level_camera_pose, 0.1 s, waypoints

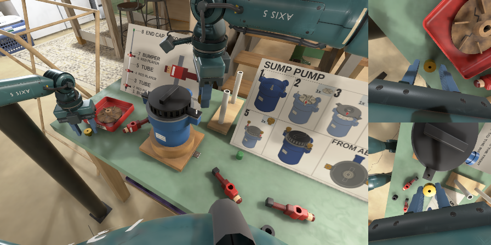R 50 284 361, 0 100 0, -8 0 100, 27. L -356 496 442, 0 100 -2, 97 0 24, 46. Base. Head 11 46. Camera 523, 0 72 70, 100 0 0
R512571340500600500492500600027 L411624360500600498597500524046 B500500500 E500500

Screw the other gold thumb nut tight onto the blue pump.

R512571340500600501492499600000 L411625360500600499597500524046 B500499500 E497499
